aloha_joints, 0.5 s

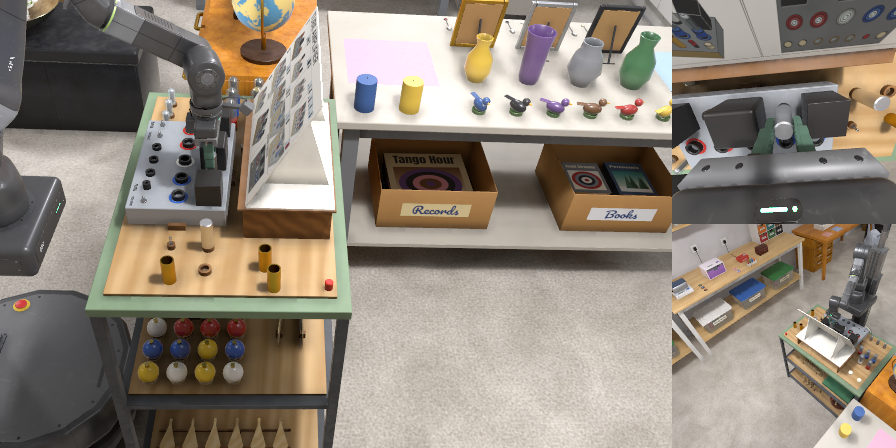R joints -17 34 89 0 57 16, 533 78 132, 0 0 -100, 1 -100 0, 25. Torso joints 428. Base. Camera 713 -1134 1068, 7 73 -68, 100 -3 7
[-0.299, 0.594, 1.553, -0.001, 0.990, 0.286, 0.23, 0.428, 0.000, 0.000, 0.000]

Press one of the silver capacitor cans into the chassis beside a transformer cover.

[-0.299, 0.591, 1.556, -0.001, 0.991, 0.286, 0.37, 0.429, 0.000, 0.000, 0.000]
